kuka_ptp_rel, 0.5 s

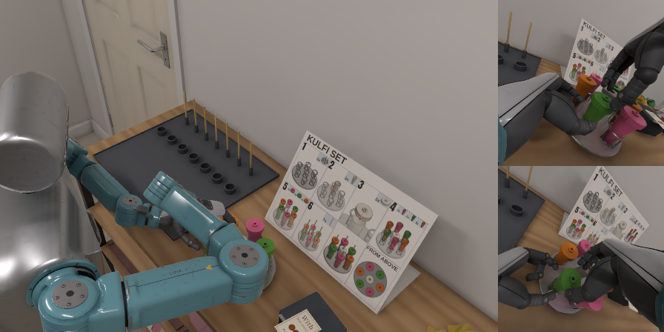R joints 87 12 -92 117 46 -106 112, 411 -3 132, 0 0 -100, 98 -19 0, 55, tips 15 12 124, 21 82 125, 4 82 126. L joints 30 46 -75 124 144 41 -25, 405 26 75, 27 -90 -34, -96 -29 -1, 29, tips 15 -16 124, 15 -77 125, 6 -44 74. Torso joints 338. Base. Camera 99 -749 1083, 37 65 -67, 87 -49 1

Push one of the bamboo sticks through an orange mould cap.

R: PTP_REL {A1 8.45, A2 19.02, A3 -4.97, A4 11.91, A5 3.70, A6 8.76, A7 -2.59}
R: GRIP(55.9)
L: PTP_REL {A1 6.85, A2 12.43, A3 3.21, A4 2.36, A5 -1.28, A6 -11.49, A7 -1.31}
L: GRIP(22.0)
L: SET_thumb({thumb_x 0.4, thumb_y -5.5, thumb_z 0.0})
L: SET_index({index_x 0.2, index_y 5.0, index_z 0.0})
